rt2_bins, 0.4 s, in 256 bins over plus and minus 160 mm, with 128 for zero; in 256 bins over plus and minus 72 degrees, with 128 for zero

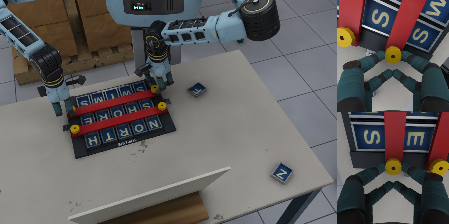R 365 -301 44, 0 0 -100, 94 34 0, 22, tips 18 -18 131, 19 20 131, -19 8 128, -19 -6 127. L 258 10 43, 0 0 -100, -78 -62 0, 22, tips 19 19 131, 19 -19 130, -19 -7 127, -19 6 126. Base. Camera 1066 32 900, -63 1 -78, 1 100 0

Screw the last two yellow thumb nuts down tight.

0 116 130 128 128 128 39 243 129 140 120 128 113 113 128 114 116 128 143 116 140 129 128 128 128 39 243 128 116 120 128 143 114 128 142 116 128 114 116 128 128 128
